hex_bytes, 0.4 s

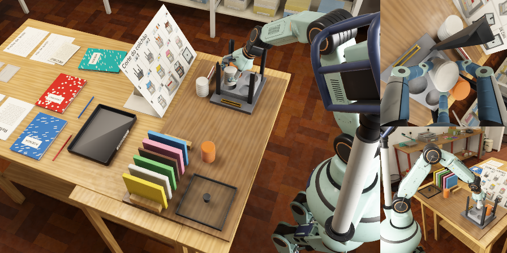R 107 1121 1104, -42 89 18, 11 -15 98, 47, tips 0 -32 146, 28 16 146, -28 15 146. Base. Camera 1257, -4 80 60, 100 6 0

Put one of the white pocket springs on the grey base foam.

7F37F5812800800800C60800800800800800800800800800800800800
